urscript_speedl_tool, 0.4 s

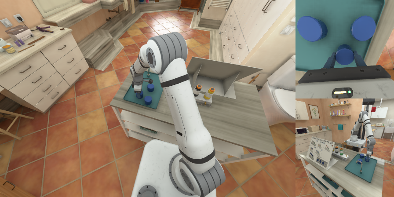R -63 664 524, 1 100 -1, -8 -1 -100, 55. Camera 1551, 0 81 58, 100 0 0

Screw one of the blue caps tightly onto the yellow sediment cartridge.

speedl(in_tool([0.031, 0.001, -0.120, 0.00, -0.01, -0.26]), a=5)
rq_move(138)
